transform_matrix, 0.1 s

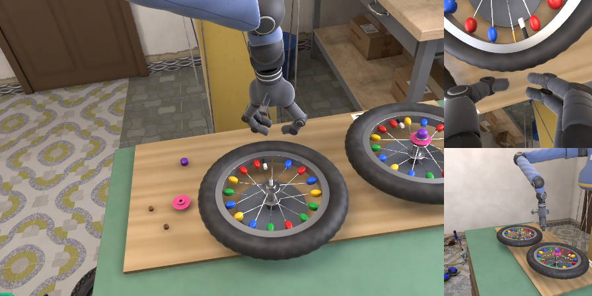R 594 -71 112, -7 9 -99, -58 -82 -3, 29, tips 0 -27 159, 15 25 160, -15 25 160. Camera 1359 -314 789, -74 9 -67, 22 97 -11
matrix: 0.814 -0.576 -0.071 0.594 -0.570 -0.817 0.089 -0.071 -0.110 -0.032 -0.993 0.112; gripper: 0.029; thumb: 0.000 -0.027 0.159; index: 0.015 0.025 0.160; middle: -0.015 0.025 0.160

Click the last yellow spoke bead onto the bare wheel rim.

matrix: 0.857 -0.498 -0.136 0.543 -0.483 -0.866 0.128 -0.075 -0.181 -0.044 -0.982 0.088; thumb: 0.000 -0.026 0.159; index: 0.015 0.025 0.161
